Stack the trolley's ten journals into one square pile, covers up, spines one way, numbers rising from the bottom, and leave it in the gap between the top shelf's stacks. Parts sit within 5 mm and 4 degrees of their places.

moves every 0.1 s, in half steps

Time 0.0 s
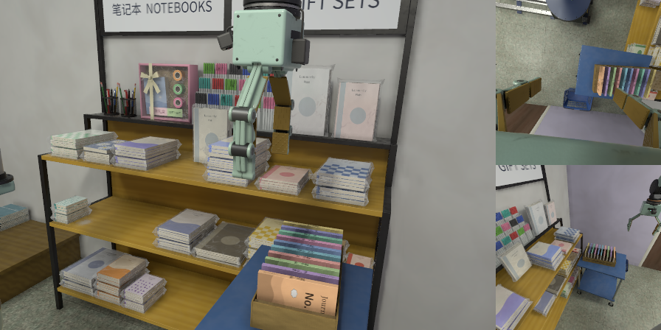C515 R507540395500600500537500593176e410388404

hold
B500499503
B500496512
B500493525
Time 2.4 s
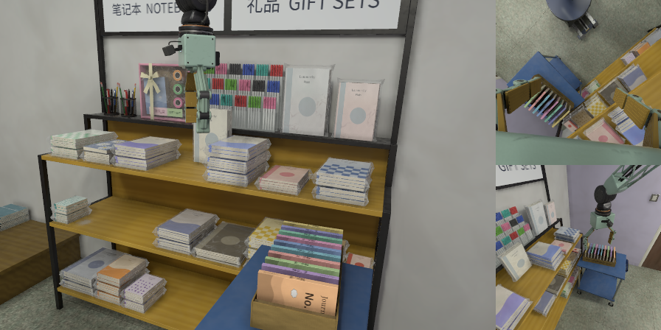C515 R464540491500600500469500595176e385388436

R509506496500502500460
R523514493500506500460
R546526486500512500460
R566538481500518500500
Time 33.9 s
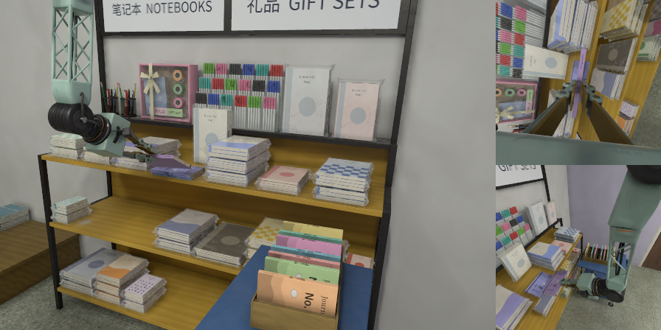C515 R414576554540545580488589456012e383420491

R496534555535492497500
R505538552535494495500
R511540549534496493500
R516544547531496492500
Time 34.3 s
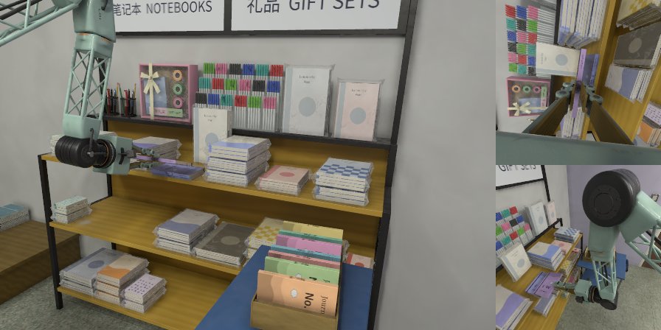C515 R414583564538524589492597477012e393446507

R523546547531496490500
R526548546531498490500
R526546539529498491500
R522536528523500493500
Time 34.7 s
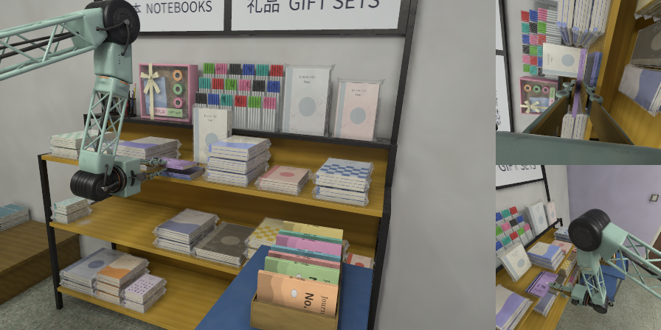C515 R419592574537503593499600497012e401474517

R513522516513500495500
R505510509
hold
hold
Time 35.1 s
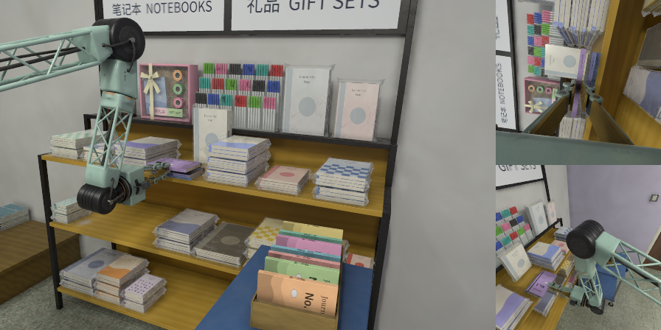C515 R420595576538497593501600502012e403482519

hold
R501506502
R502514506
R505516513
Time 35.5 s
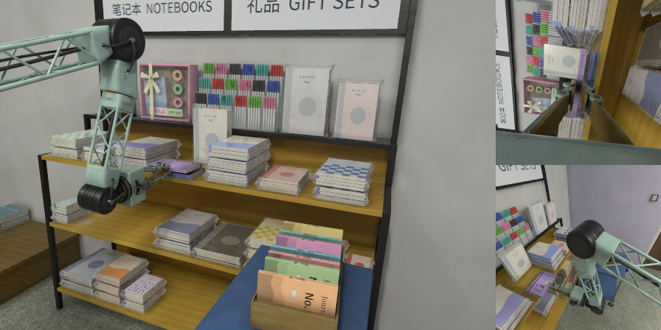C515 R421596576538498593501600502012e403483520

R507512517
R507506519
R507502519
R506502515
